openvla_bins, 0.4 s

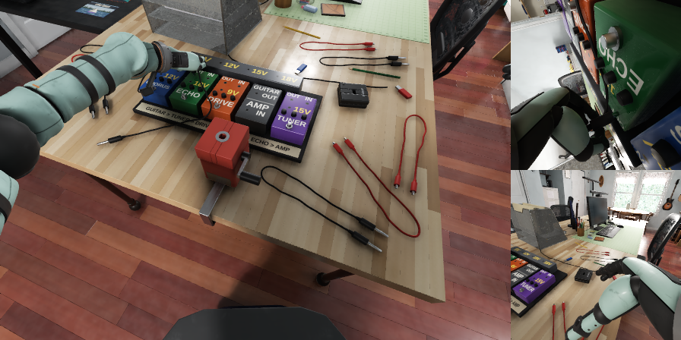R 363 -106 310, -63 27 73, 25 -82 52, 81, tips 13 -10 103, 18 89 104, 3 90 105. L -167 -301 646, 1 -44 90, -100 -2 0, 0, tips 13 -26 91, 17 -40 90, 5 -38 59. Base. Head -1 44. Camera 472, 0 -54 -84

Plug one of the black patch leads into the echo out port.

128 128 128 128 128 128 255 128 128 128 128 128 128 128 128 128 128 128 128 128 128 128 0 129 121 122 130 133 122 128 127 126 128 128 128 128 128
